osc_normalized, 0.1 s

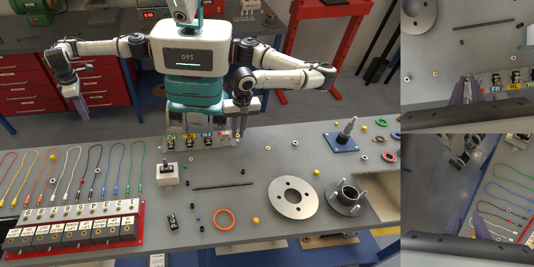R 358 -403 142, 0 0 -100, 88 48 0, 34. L 346 229 99, 0 0 -100, 26 -97 0, 18. Base. Camera 1007 204 797, -67 -13 -73, -16 99 -3

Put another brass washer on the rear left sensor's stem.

[0.000, 0.000, 0.000, 0.000, 0.000, 0.000, 0.47, 0.005, -0.142, 0.017, 0.000, 0.000, 0.000, 1.00, 0.000, 0.000, 0.000]
